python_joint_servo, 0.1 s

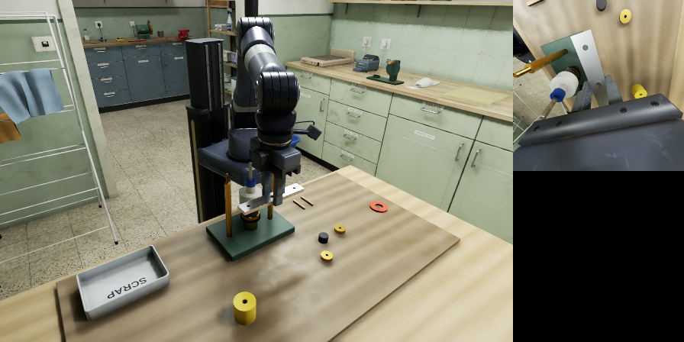R joints 40 45 50 0 86 62, 494 -365 990, 0 0 -100, 98 -21 0, 28. Torso joints 436. Base. Camera 849 -804 1360, -59 65 -48, 73 68 1
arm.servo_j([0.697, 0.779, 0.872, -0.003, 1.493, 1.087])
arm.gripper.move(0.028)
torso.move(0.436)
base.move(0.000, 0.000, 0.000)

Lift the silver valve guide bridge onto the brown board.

arm.servo_j([0.684, 0.853, 0.900, -0.002, 1.387, 1.101])
arm.gripper.move(0.019)
